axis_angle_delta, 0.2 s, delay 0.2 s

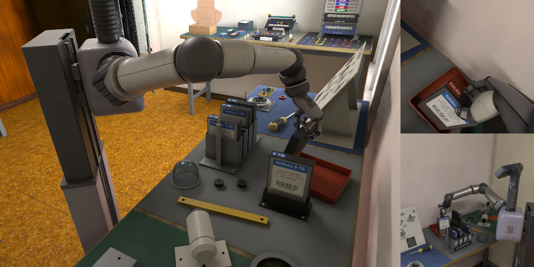R 556 -264 144, -12 16 -98, 60 -77 -20, 21, tips 13 23 104, 21 57 105, 5 57 105, -8 37 47. Base. Camera 152 -907 554, 15 85 -50, 98 -19 -3

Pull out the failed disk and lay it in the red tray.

position: 2.3 -3.0 -2.5; rotation: 0.78 0.63 0.00 17.4; gripper: 0.6; thumb: 0.0 1.1 -0.3; index: -0.1 -0.5 -0.1; middle: 0.0 -0.5 -0.1; ring: 0.0 0.0 0.0
base: 0.0 0.0 0.0
